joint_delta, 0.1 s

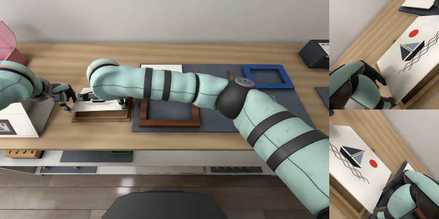R joints 87 7 -65 82 82 -118 124, 480 138 813, -19 -2 -98, 98 2 -19, 17, tips 11 19 104, 12 60 104, 5 37 61. L joints 30 74 -19 121 85 -91 74, 473 326 810, -20 -2 -98, -98 -3 20, 16, tips 11 -20 104, 12 -61 105, 6 -36 61. Torso joints 160. Base. Head 0 46. Camera 194 2 1256, 51 0 -86, 0 -100 0

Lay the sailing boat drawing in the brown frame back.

R499498500496500501501499t502500500i501499501m500500500 L501497498499498501497499t502500500i500500500m500500500 B500500500
